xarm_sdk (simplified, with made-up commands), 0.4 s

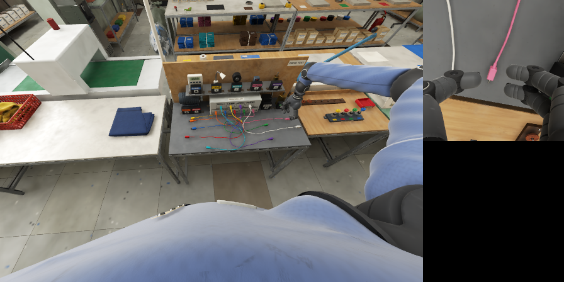R 816 -640 56, -1 -11 -99, 99 16 -2, 33, tips 0 -28 159, 15 27 160, -15 27 160. Base. Camera 126 -14 877, 52 -3 -85, -6 -100 -1
arm.set_servo_cartesian([816.1, -639.9, 55.7, -178.6, 6.4, 99.4])
arm.set_gripper_position(183)
arm.move_thumb(0.0, -28.4, 159.1)
arm.move_index(15.2, 26.8, 160.4)
arm.move_middle(-15.2, 27.0, 160.2)
base.move(0.0, 0.0, 0.0)

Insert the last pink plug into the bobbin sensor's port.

arm.set_servo_cartesian([815.8, -646.3, 42.4, -178.8, 6.7, 96.1])
arm.set_gripper_position(184)
arm.move_thumb(0.0, -28.5, 159.0)
arm.move_index(15.2, 26.9, 160.3)
arm.move_middle(-15.2, 27.1, 160.1)
